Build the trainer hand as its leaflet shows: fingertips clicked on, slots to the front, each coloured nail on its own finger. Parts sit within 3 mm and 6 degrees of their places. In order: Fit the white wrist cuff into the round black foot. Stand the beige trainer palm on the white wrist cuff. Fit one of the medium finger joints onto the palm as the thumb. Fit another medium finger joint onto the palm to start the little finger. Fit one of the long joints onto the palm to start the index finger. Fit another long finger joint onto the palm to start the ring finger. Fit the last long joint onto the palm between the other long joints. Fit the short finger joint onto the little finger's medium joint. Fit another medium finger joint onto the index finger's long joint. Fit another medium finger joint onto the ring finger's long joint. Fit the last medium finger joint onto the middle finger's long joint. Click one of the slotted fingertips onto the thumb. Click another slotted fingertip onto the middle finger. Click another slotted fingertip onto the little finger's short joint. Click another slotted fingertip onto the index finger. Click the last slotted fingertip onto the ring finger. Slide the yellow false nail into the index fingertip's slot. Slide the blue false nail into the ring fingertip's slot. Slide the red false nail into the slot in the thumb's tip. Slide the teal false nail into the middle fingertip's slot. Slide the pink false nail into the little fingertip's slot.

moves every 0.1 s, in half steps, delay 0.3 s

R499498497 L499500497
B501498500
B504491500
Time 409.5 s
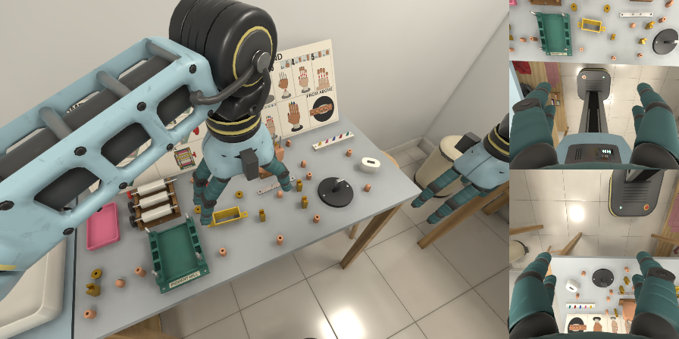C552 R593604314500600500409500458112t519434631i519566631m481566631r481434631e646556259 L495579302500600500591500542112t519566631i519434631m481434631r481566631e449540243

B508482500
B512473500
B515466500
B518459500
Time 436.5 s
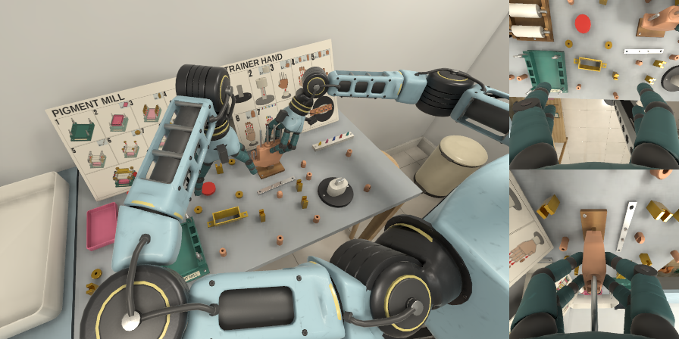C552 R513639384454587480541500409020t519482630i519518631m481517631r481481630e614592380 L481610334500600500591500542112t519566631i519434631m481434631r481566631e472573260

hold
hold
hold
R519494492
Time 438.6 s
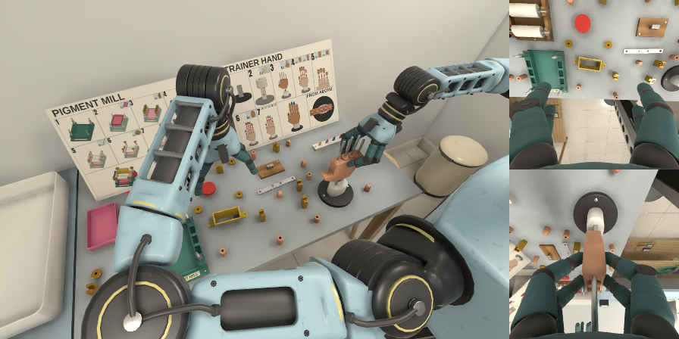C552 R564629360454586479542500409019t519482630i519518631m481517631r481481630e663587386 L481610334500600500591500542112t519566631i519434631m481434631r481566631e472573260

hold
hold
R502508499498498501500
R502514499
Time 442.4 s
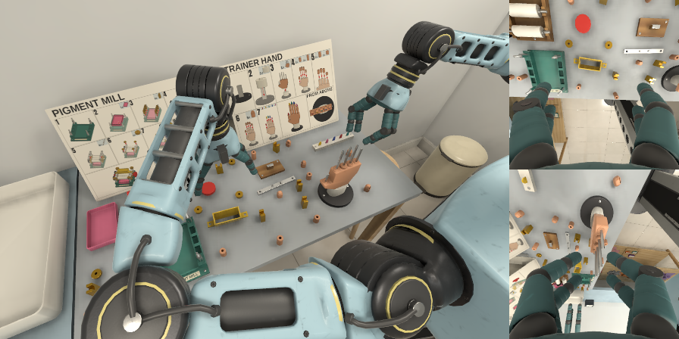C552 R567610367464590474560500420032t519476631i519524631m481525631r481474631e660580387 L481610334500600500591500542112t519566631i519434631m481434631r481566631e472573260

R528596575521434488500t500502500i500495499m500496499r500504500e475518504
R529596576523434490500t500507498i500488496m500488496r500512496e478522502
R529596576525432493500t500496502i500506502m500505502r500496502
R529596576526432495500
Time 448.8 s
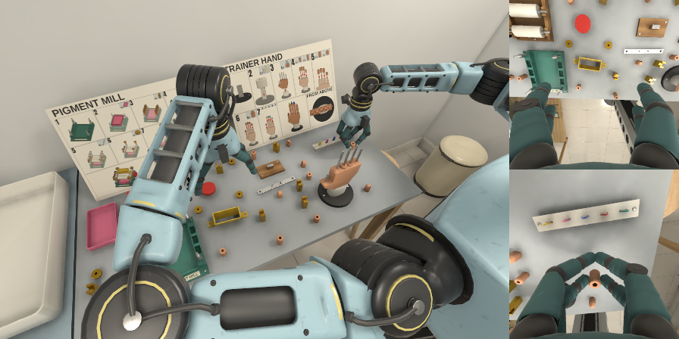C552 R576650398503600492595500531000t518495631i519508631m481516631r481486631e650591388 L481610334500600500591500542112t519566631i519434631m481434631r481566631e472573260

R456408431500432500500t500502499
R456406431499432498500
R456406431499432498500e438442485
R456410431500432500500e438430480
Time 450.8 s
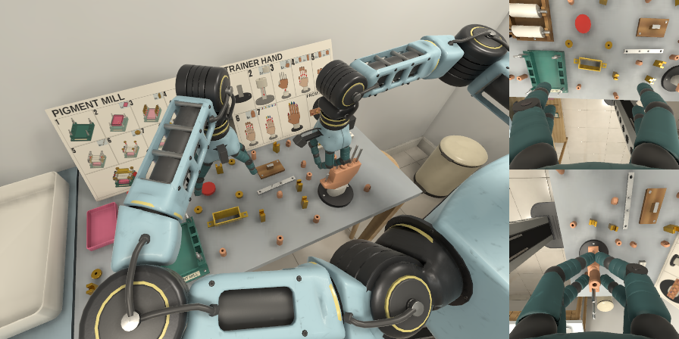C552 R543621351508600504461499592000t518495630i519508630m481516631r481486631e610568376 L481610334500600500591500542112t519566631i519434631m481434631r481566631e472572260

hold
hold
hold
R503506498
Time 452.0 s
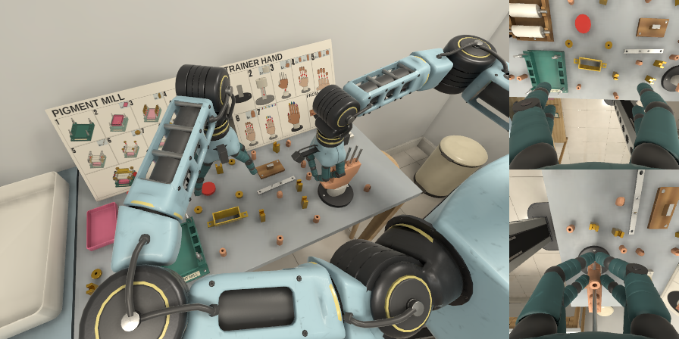C552 R543631350507600504460499591000t518495630i519508630m481516631r481486631e610573377 L481610334500600500591500542112t519566631i519434631m481434631r481566631e472572260

R502510499
R503522498
R504532499
R504534499
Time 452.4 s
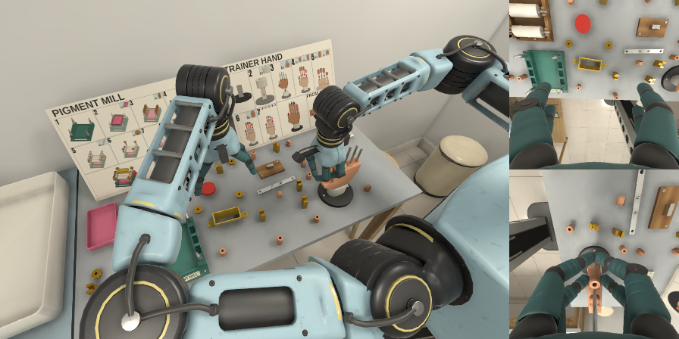C552 R543632350507600504460499591000t518495630i519508631m481516631r481486631e610573377 L481610334500600500591500542112t519566631i519434631m481434631r481566631e472572260

R504530499
R502522499m500496499
R502514499t500497500i500501499m500498499r500502499
Rt500490501i500508500m500502500r500497500
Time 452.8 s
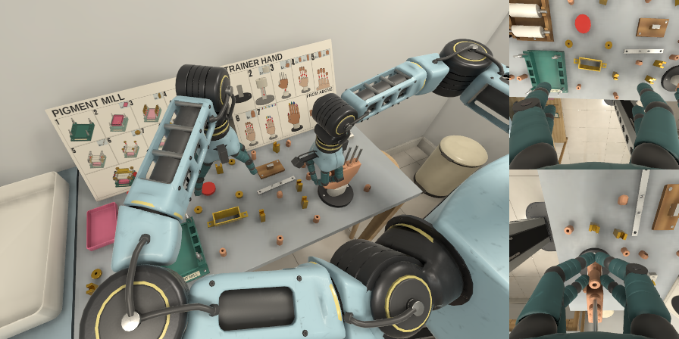C552 R543637350507600504460499591000t518495630i519508631m481516631r481486631e610575377 L481610334500600500591500542112t519566631i519434631m481434631r481566631e472572260

Rt500485501i500512501m500505500r500494500
Ri500511501m500505500r500494500
hold
hold
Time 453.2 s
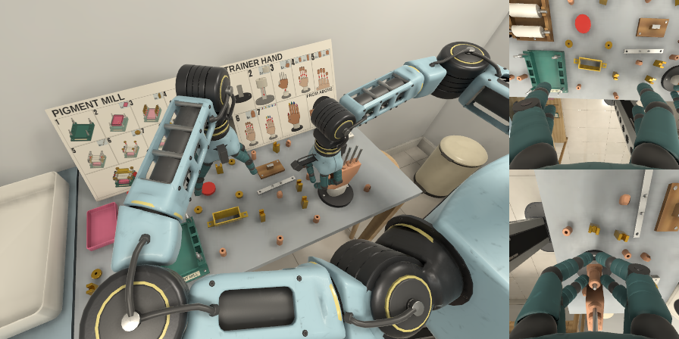C552 R543639350507600504460499591007t518489631i519512630m481517631r481484631e610577378 L481610334500600500591500542112t519566631i519434631m481434631r481566631e472572260

hold
R504496499i500501500
R504480499
R503462498
R501436492498506507500
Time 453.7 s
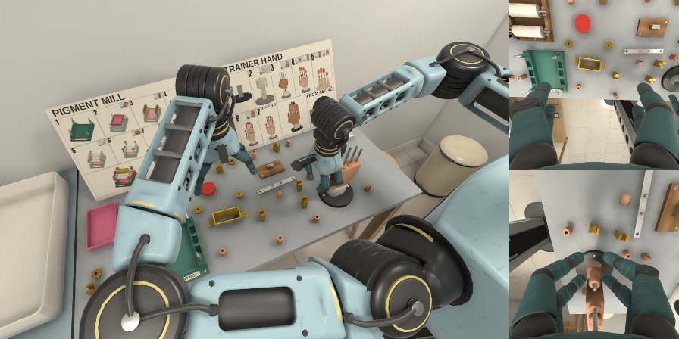C552 R543639350507600504460499591025t518479631i519520631m481521631r481479631e610577378 L481610334500600500591500542112t519566631i519434631m481434631r481566631e472572260

R499420486494512515500
R500424480492520522500
R499438473489526529500
R498454471489528531500
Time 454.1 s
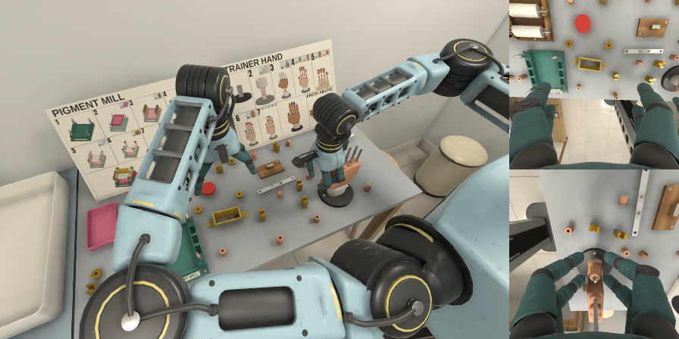C552 R543634350506600504460499592026t518479631i519521631m481521631r481479631e610574378 L481610334500600500591500542112t519566631i519434631m481434631r481566631e472572260

R497464467489530534500e538488516
R497470467492530535500
R497480467493530536500
R497504467494530535500
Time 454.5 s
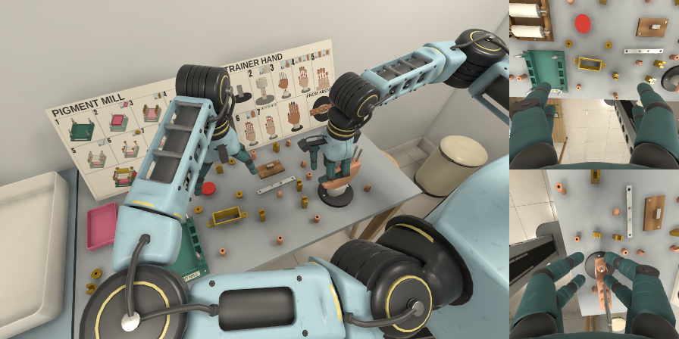C552 R542624346492600499472499596026t518479631i519521631m481521631r481479631e616571380 L481610334500600500591500542112t519566631i519434631m481434631r481566631e472572260

R497534467496530537500
R497568467497530535500
R497592467497528535500
R498606468499524531500
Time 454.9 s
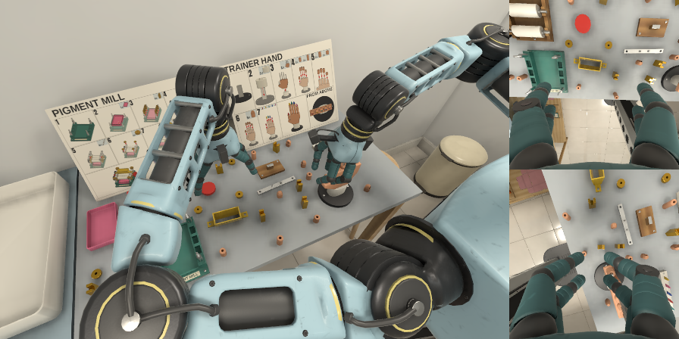C552 R541620341472596498489499599026t518479631i519521631m481521631r481479631e621569382 L481610334500600500591500542112t519566631i519434631m481434631r481566631e472572260

R501610472500518526500
R502604480
R504596489
R503576495
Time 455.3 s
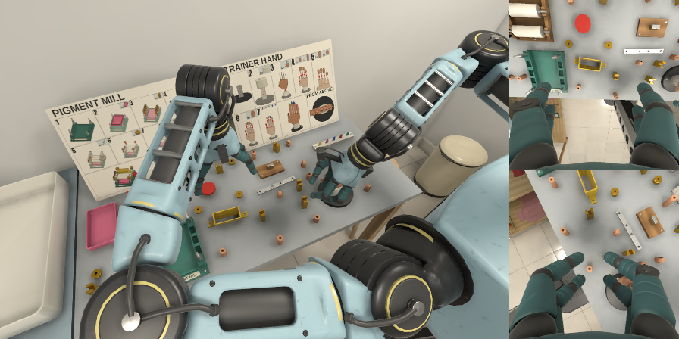C552 R539633337455589503506499600026t518479631i519521631m481521631r481479631e622575383 L481610334500600500591500542112t519566631i519434631m481434631r481566631e472572260

R504556499
R504532499
hold
hold
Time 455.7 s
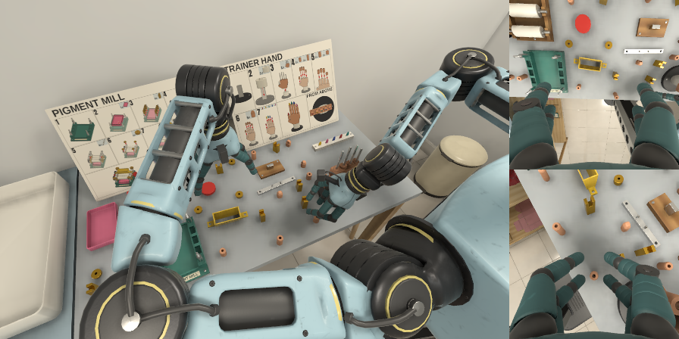C552 R539647334449586505511500599026t518479631i519521631m481521631r481479631e620584383 L481610334500600500591500542112t519566631i519434631m481434631r481566631e472572260

hold
hold
R502510499
R502522499
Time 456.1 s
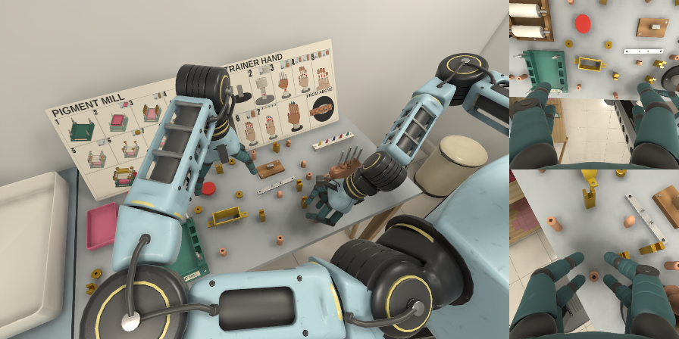C552 R539653334449586505510500599026t518479631i519521631m481521631r481479631e619586383 L481610334500600500591500542112t519566631i519434631m481434631r481566631e472572260

R502532499
R502534499500500503500
R502532499
R502526499
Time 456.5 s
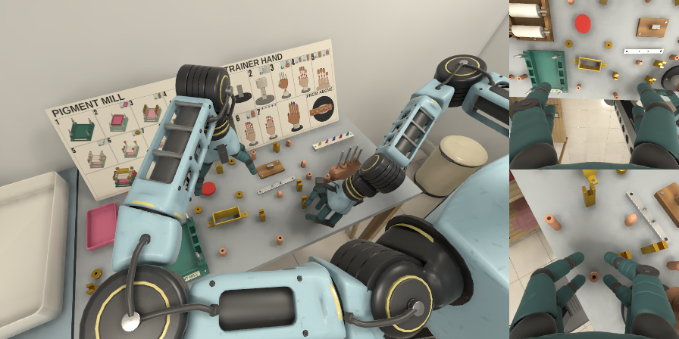C552 R539655334449586505511500599026t518479631i519521631m481521631r481479631e619587383 L481610334500600500591500542112t519566631i519434631m481434631r481566631e472572260

R503516498
hold
hold
Rt500506500i500495500m500496500r500505500
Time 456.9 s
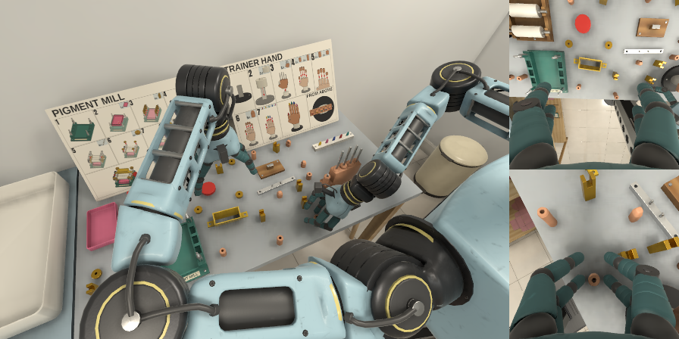C552 R539660334448585505510500599026t518479631i519521631m481521631r481479631e619590383 L481610334500600500591500542112t519566631i519434631m481434631r481566631e472572260

hold
Rt500506500i500495500m500496500r500505500
Rt500506500i500494500m500496500r500505500
Rt500506500i500495500m500496500r500505500
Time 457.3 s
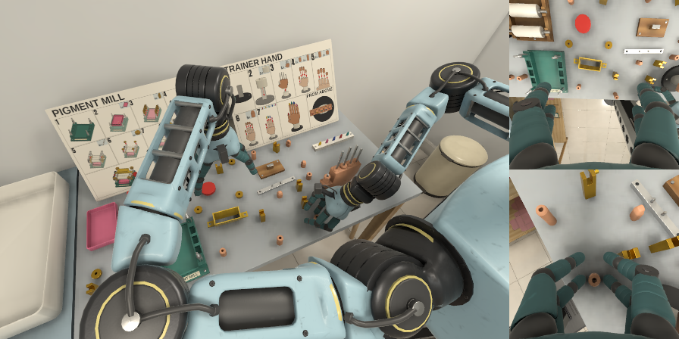C552 R539661334448585505510500599021t518482631i519519631m481520631r481481631e619591383 L481610334500600500591500542112t519566631i519434631m481434631r481566631e472572260

Rt500506500i500495500m500496500r500505500
Rt500506500i500494500m500501500r500499500
Rt500506500i500495500m500501500r500499500
Ri500494500
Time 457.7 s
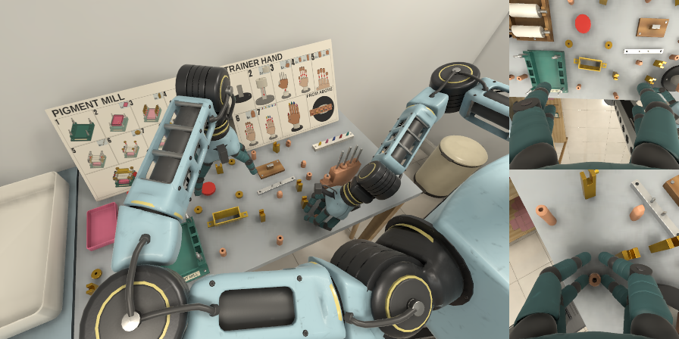C552 R539661334448585505511500599009t518489631i519514631m481517631r481485631e619591383 L481610334500600500591500542112t519566631i519434631m481434631r481566631e472572260

Rt500501499i500498499m500497499r500503499
R502500499t500505497i500492496m500490497r500511496
Rt500504498i500494497m500493498r500508498
Rr500507498
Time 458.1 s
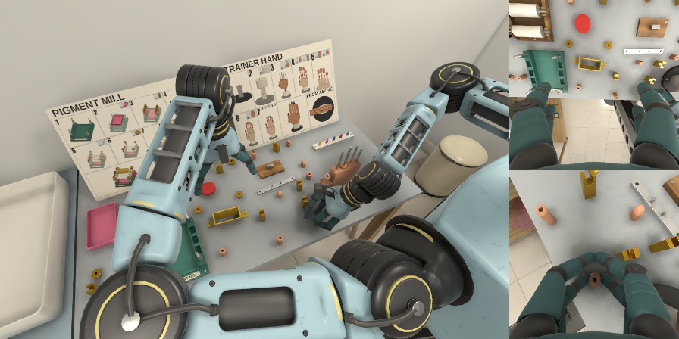C552 R539661334448585505511500599000t518495632i519508632m481517631r481484632e619591383 L481610334500600500591500542112t519566631i519434631m481434631r481566631e472572260

hold
hold
R503482500
R503466500
R503456500i500496498
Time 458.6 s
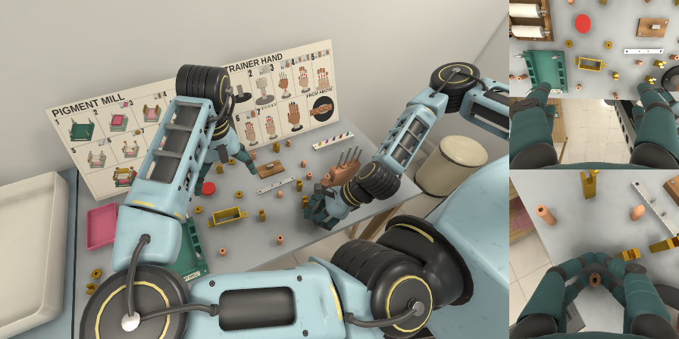C552 R539661334448585505511500599000t518495631i519507631m481516631r481486631e619591383 L481610334500600500591500542112t519566631i519434631m481434631r481566631e472572260

R502458499
R502472499
R502484499t500503499
hold
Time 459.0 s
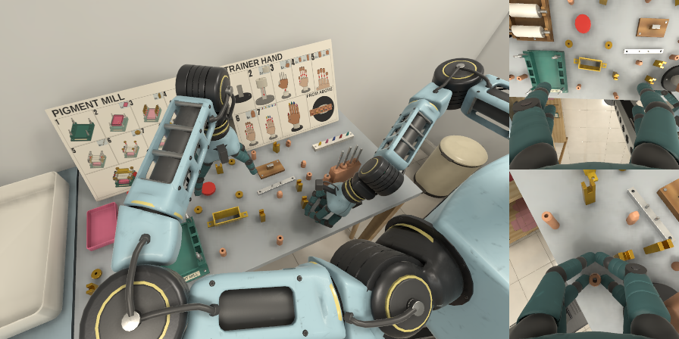C552 R539656334448585505511500599000t518495631i519508631m481516631r481486631e619589383 L481610334500600500591500542112t519566631i519434631m481434631r481566631e472572260

hold
hold
R502480499t500502498
R503458500i500496498
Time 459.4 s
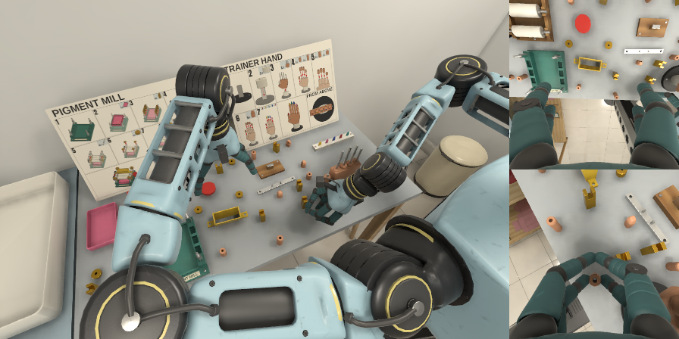C552 R539653334448585505510500599000t518495631i519508631m481516631r481486631e620587383 L481610334500600500591500542112t519566631i519434631m481434631r481566631e472572260

R504424502
R507398502500498500500t500502499
R512378509500496500500e528428503
R517368512500492500500e543426507
R523364520500488500500
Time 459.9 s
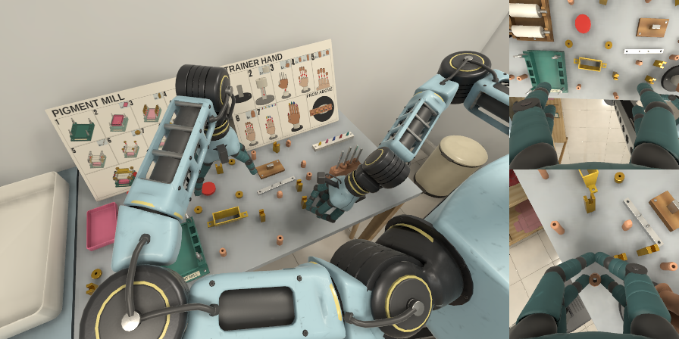C552 R539650334448585505511500599000t518495630i519508631m481516631r481486631e620584384 L481610334500600500591500542112t519566631i519434631m481434631r481566631e472572260

R530364525500484500500
R544374539500476500500
R559388556500468500500
R574406569500460500500
